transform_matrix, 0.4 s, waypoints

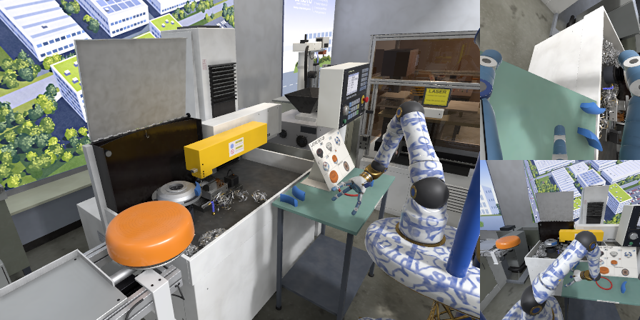R 403 -135 231, 42 73 -53, 88 -20 42, 142, tips 0 -82 147, 70 41 147, -71 41 147. Base. Camera 8 1095 947, 59 -72 -38, -78 -62 -4
matrix: -0.199 0.883 0.425 0.403 0.651 -0.205 0.731 -0.135 0.732 0.422 -0.534 0.231; gripper: 0.142; thumb: 0.000 -0.082 0.147; index: 0.070 0.041 0.147; middle: -0.071 0.041 0.147
base: 0.000 0.000 0.000

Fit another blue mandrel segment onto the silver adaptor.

matrix: -0.199 0.883 0.425 0.403 0.651 -0.204 0.731 -0.135 0.732 0.422 -0.534 0.232; thumb: 0.000 -0.081 0.147
base: 0.001 -0.096 -0.001
